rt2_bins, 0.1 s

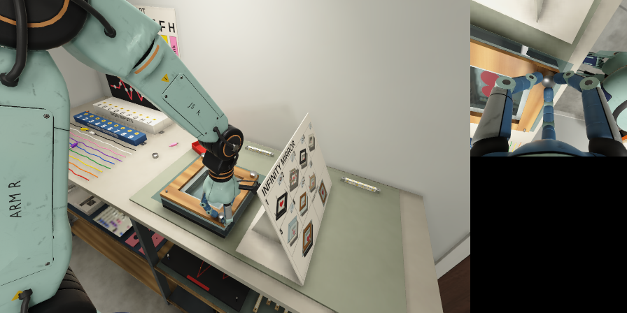R 246 -252 938, -1 -1 -100, -75 67 0, 21, tips 0 -19 145, 15 9 144, -16 9 145. Base. Camera -147 -245 1445, 79 -7 -61, -7 -100 3

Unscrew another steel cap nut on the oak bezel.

0 128 128 128 128 128 128 198 128 127 129 128 128 128 127 128 129 128 128 128
